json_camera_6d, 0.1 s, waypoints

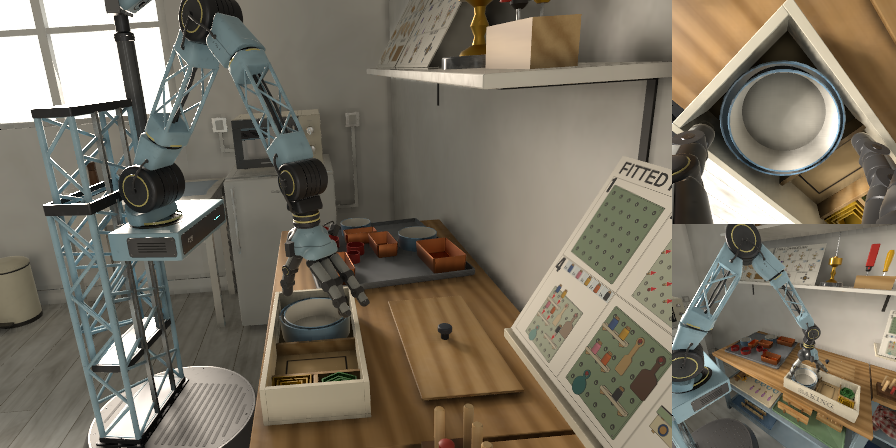R -51 168 1164, 7 95 30, 74 15 -66, 152, tips 0 -90 176, 30 125 157, 0 88 178, -30 124 157. Camera 604, -6 -95 -30
{"arm": {"position": [-0.051, 0.168, 1.164], "rotation": [0.671, -0.267, 0.692, 0.738, 0.150, -0.658], "gripper": 0.152, "thumb": [0.000, -0.090, 0.176], "index": [0.030, 0.125, 0.157], "middle": [0.000, 0.088, 0.178], "ring": [-0.030, 0.124, 0.157]}}

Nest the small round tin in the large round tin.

{"arm": {"position": [-0.052, 0.155, 1.160], "rotation": [0.670, -0.267, 0.693, 0.739, 0.151, -0.656], "gripper": 0.152, "thumb": [0.000, -0.089, 0.176], "index": [0.030, 0.124, 0.157], "middle": [0.000, 0.088, 0.178], "ring": [-0.030, 0.125, 0.157]}}
